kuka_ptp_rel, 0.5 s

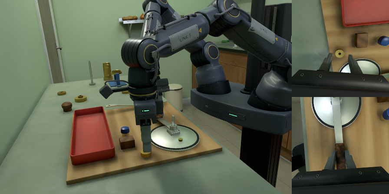R joints 2 40 23 102 -29 38 -36, 480 -44 30, 10 32 -94, 95 -30 0, 25. L joints -28 68 -53 49 29 77 146, 643 137 52, 0 0 -100, -47 -88 0, 44. Torso joints 478. Base. Camera 907 566 332, -51 -80 -30, -83 55 -6

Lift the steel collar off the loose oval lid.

R: PTP_REL {A1 -0.01, A2 0.07, A3 -0.02, A4 -0.07, A5 -0.01, A6 0.02, A7 -0.01}
R: GRIP(0.0)
L: PTP_REL {A1 -16.28, A2 -12.38, A3 -3.92, A4 23.30, A5 -3.84, A6 -5.36, A7 -6.08}
L: GRIP(41.4)
